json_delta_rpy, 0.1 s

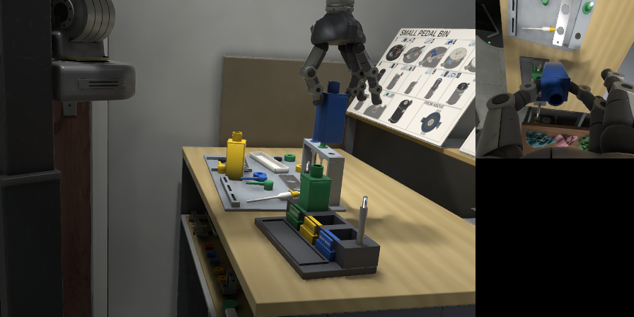R 446 -433 1113, 3 -1 -100, 94 -35 3, 44, tips 0 -35 176, 30 95 177, 0 33 178, -30 94 176. Base. Camera -450 -1146 1234, 64 73 -24, 76 -65 6

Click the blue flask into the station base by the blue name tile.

{"arm": {"position": {"x": -16.5, "y": -21.4, "z": -0.3}, "rotation": {"roll": 0.1, "pitch": -0.1, "yaw": -0.4}, "grip": 0.19}}
